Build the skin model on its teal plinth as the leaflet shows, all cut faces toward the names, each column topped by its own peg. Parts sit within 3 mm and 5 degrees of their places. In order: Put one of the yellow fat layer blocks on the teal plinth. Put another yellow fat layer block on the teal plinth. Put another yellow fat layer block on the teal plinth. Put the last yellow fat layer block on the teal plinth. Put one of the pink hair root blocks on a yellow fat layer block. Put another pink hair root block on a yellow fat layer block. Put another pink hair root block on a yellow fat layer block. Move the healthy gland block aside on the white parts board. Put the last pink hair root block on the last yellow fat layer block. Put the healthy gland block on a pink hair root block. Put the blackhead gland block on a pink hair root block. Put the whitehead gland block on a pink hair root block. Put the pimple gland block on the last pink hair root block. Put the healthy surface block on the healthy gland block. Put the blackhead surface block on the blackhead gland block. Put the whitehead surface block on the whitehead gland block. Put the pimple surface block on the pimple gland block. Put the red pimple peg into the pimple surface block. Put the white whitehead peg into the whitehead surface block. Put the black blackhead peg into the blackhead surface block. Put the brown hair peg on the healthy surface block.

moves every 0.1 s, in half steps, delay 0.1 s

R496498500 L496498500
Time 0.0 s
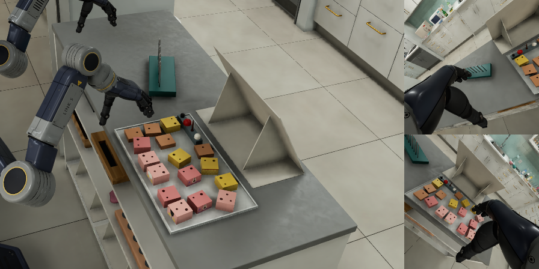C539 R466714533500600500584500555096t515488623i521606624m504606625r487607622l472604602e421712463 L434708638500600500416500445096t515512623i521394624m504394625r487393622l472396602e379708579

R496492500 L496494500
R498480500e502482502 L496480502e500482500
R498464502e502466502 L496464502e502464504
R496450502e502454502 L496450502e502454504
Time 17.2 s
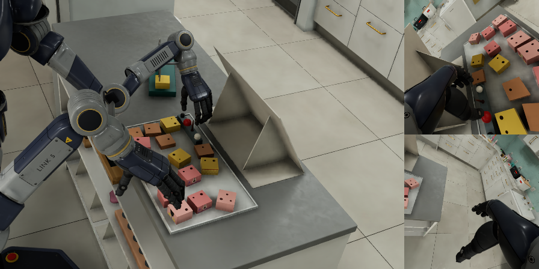C539 R488698447500600500600500499096t515488623i521606624m504606625r487607622l472604602e411696414 L515762600499600501446499584067t515494625i521412625m504413625r488412622l472410609e453734574

L532516417500538498500e507484491
L532518417500536498500e513480493
L532518417498536500500
L529518420498536500500
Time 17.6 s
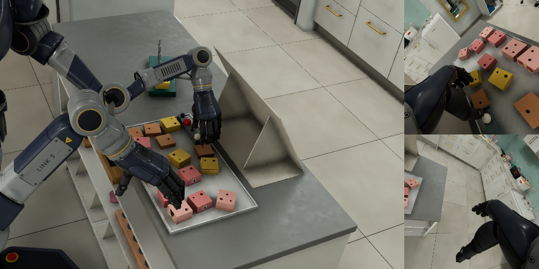C539 R488698447500600500600500499096t515488623i521606624m504606625r487607622l472604602e411696414 L522766581499600501471499596067t515494625i521412625m504413625r488412622l472410609e454730571

L524514434498530498500
L519510449498522498500
L510504475
L501500494500504498500
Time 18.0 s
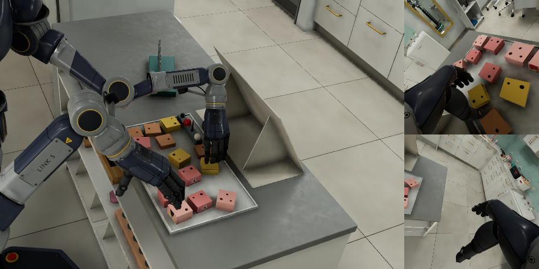C539 R488698447500600500600500499096t515488623i521606624m504606625r487607622l472604602e411696414 L527770567499600500492500600067t515494625i521412625m504413625r488412622l472410609e458724572

hold
hold
hold
hold
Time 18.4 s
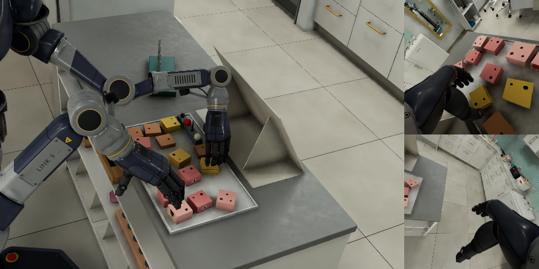C539 R488698447500600500600500499096t515488623i521606624m504606625r487607622l472604602e411696414 L528770565500600500495500600067t515494625i521412625m504413625r488412622l472410609e458724573

hold
L498498504
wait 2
L496500502
hold
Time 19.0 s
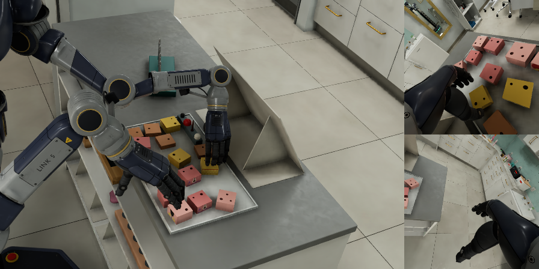C539 R488698447500600500600500499096t515488623i521606624m504606625r487607622l472604602e411696414 L528770565500600500495500600067t515494625i521412625m504413625r488412622l472410609e458724573

L498510500
L500530496498498500500
L500544496t500493500i500508500m500508500r500508500l500508500
L498548500t500489500i500512500m500511500r500511500l500512500
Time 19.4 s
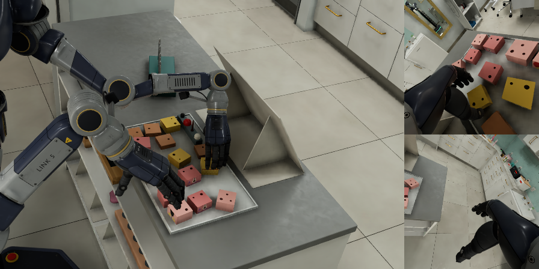C539 R488698447500600500600500499096t515488623i521606624m504606625r487607622l472604602e411696414 L528774564500600500494500600066t515494625i521413625m504413625r488412622l472410609e458725573

L498536502t500494500i500506500m500506500r500506500l500506500
L498516502t500493500i500502500r500504500l500503500
Lt501482497i499508499m500503499r500504500l500503500
L496500502t502471493i499514497m500507498
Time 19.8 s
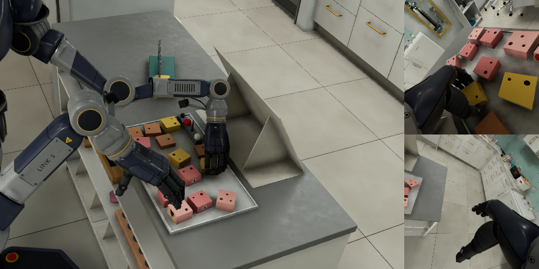C539 R488698447500600500600500499096t515488623i521606624m504606625r487607622l472604602e411696414 L529781564500600500494500600050t515485625i521421625m505421625r488421622l472420609e457727575

Lt502471493i499516497m500508498r500505499
Lt501471493i500519497m500511498l500503500
Lt500474493i500518497l500503500
L498488502t500477495i500514498m500509499
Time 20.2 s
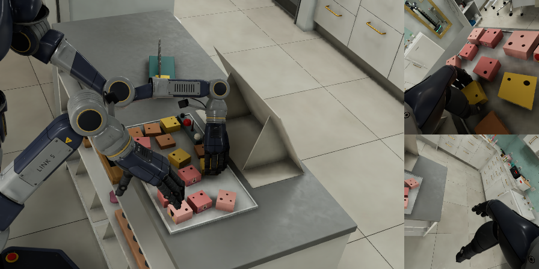C539 R488698447500600500600500499096t515488623i521606624m504606625r487607622l472604602e411696414 L528781564500600500494500600046t516483625i521422625m504422625r487422622l472424609e457727575

L498468502t499481496i500512498m500507499r500503500
L493448513500496500500t499483497i500510499m500506499
L487434533500488500500t498486498i500509499m500505499
L479436556500478500500t499488498i500507499e495502486
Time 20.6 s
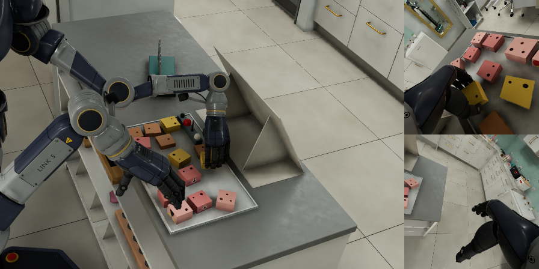C539 R488698447500600500600500499096t515488623i521606624m504606625r487607622l472604602e411696414 L528773566500600500492500600047t516484624i521422625m504422625r487423622l472426609e457726573

L471448578500470500500t499488498m500504499
L466462591500464502500t499488498
L465466595500462502500t499486498i500507499
L465470597500462500500t500483497i500508499m500505499
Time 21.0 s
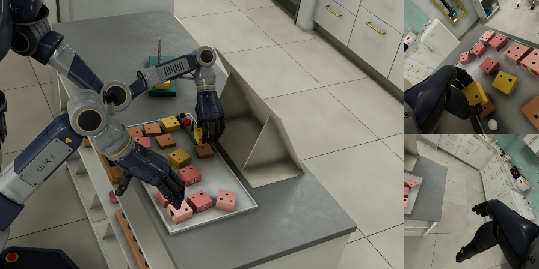C539 R488698447500600500600500499096t515488623i521606624m504606625r487607622l472604602e411696414 L522763582500600500469500595048t515485624i521423625m504423625r487423622l472426609e455729571

L463472599500464500500t500482497i500509499e502506520
L463476599500464502500e506500523
L465480599500462502500e505500529
L465482599502462500500e507500533
